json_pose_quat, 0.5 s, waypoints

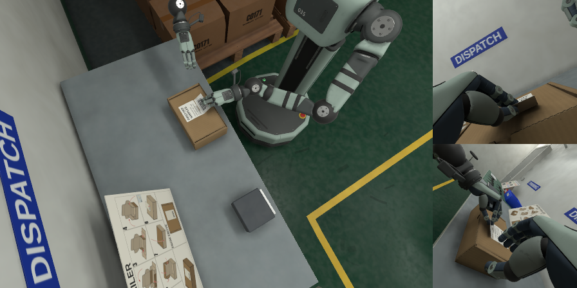R 515 -218 142, 15 34 -93, 47 80 37, 35, tips 12 15 105, 18 63 105, 4 63 105, -10 64 102. L 575 -73 94, 59 -49 -64, -75 -3 -66, 0, tips 13 -33 104, 20 -41 105, 5 -45 105, -8 -36 47. Base. Camera 866 289 977, -22 -21 -95, -75 67 3
{"right": {"position": [0.515, -0.218, 0.142], "rotation": [0.032, 0.253, 0.949, 0.186], "gripper": 0.035, "thumb": [0.012, 0.015, 0.105], "index": [0.018, 0.063, 0.105], "middle": [0.004, 0.063, 0.105], "ring": [-0.010, 0.064, 0.102]}, "left": {"position": [0.575, -0.073, 0.094], "rotation": [0.075, -0.587, 0.691, -0.415], "gripper": 0.000, "thumb": [0.013, -0.033, 0.104], "index": [0.020, -0.041, 0.105], "middle": [0.005, -0.045, 0.105], "ring": [-0.008, -0.036, 0.047]}, "base": [0.000, 0.000, 0.000]}

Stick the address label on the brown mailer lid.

{"right": {"position": [0.515, -0.217, 0.142], "rotation": [0.031, 0.254, 0.949, 0.185], "index": [0.018, 0.062, 0.105], "ring": [-0.010, 0.063, 0.102]}, "left": {"position": [0.587, -0.074, 0.094], "rotation": [-0.037, -0.648, 0.706, -0.284], "index": [0.020, -0.042, 0.105], "middle": [0.005, -0.046, 0.104], "ring": [-0.008, -0.035, 0.047]}, "base": [0.000, 0.000, 0.001]}
